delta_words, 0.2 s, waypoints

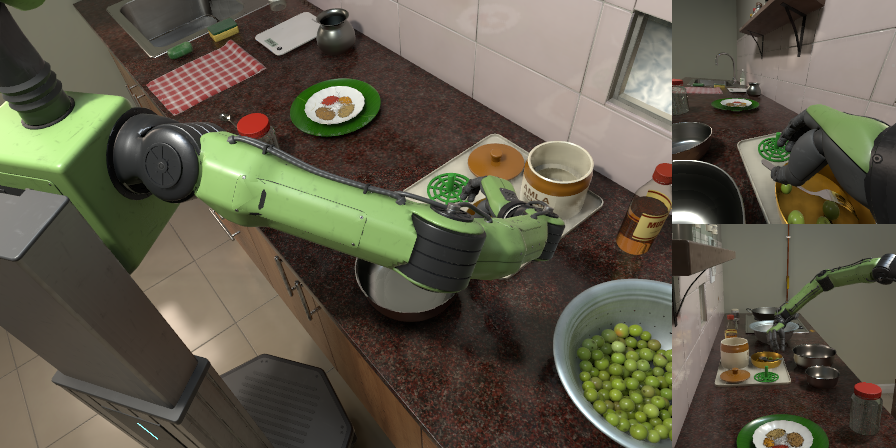R 148 798 691, -43 81 39, 21 -33 92, 32, tips 15 23 125, 24 70 125, 6 70 125, -10 40 66. Base. Camera 894, -11 76 64, 99 15 0

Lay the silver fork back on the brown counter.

R down 7 tipaway 0 close 1t500500500i500500500m500500500r500500500 B500500500
